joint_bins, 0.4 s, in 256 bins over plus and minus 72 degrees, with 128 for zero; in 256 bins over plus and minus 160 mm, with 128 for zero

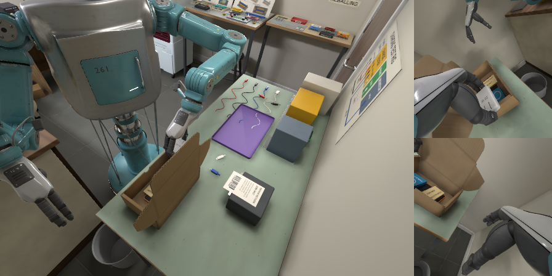R joints 37 20 0 112 30 -104 -2, 518 -279 152, 0 0 -100, 97 25 0, 96, tips 15 -12 123, 21 106 124, 4 106 125. L joints 84 38 -83 102 79 -55 2, 494 69 131, -1 0 -100, -47 88 1, 57, tips 15 -11 124, 21 -82 125, 4 -83 125. Torso joints 328. Base. Camera 876 -109 644, -53 41 -74, 55 83 7

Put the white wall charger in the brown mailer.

128 128 128 128 128 128 128 255 128 128 128 128 128 128 128 128 128 129 94 125 90 130 130 119 111 128 128 128 128 128 128 128 128 128 128 128 128 128
